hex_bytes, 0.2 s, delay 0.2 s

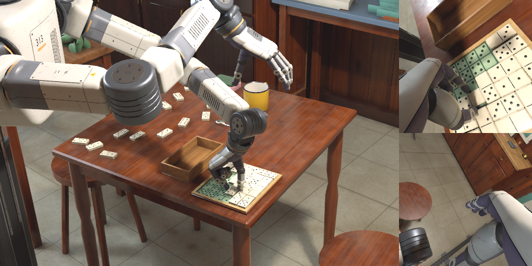R 112 609 1302, 0 100 0, 99 0 -13, 96, tips 15 -12 123, 21 106 124, 4 106 125, -13 107 122, -28 104 102. L 44 956 1388, 19 97 -12, 83 -23 -50, 15, tips 15 -26 124, 16 -67 125, 7 -45 62, -10 -43 56, -22 -42 51. Base. Camera 983, -2 49 87, 100 5 0

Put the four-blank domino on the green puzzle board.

8008008008008008000008008008008008008008008008008008008008008008007FC8347FF800800800D2A800800800800800800800800800800800800800800800800800800
